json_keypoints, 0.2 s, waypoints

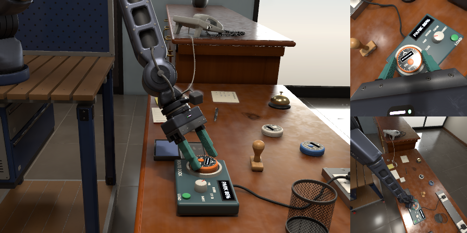R 672 605 799, 38 50 -78, 79 -61 0, 67. Camera 1463 494 1209, -93 4 -36, 4 100 3
{"arm": {"points": [626.0, 545.0, 893.0, 637.4, 631.1, 799.5, 706.1, 578.3, 799.4]}}

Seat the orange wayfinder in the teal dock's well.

{"arm": {"points": [626.3, 545.0, 891.9, 630.7, 636.3, 798.5, 712.8, 573.1, 798.1]}}
